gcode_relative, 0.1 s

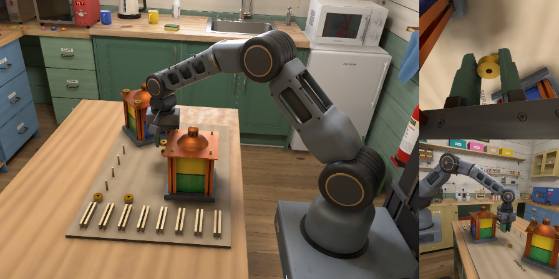R 511 -295 94, 0 0 -100, 100 8 0, 24. Base. Camera 363 598 649, 1 -86 -52, -100 -4 5

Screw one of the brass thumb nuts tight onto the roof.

G91 G1 X-2.6 Y0.8 Z23.6 A-0.1 B-0.1 C2.9 S0.3
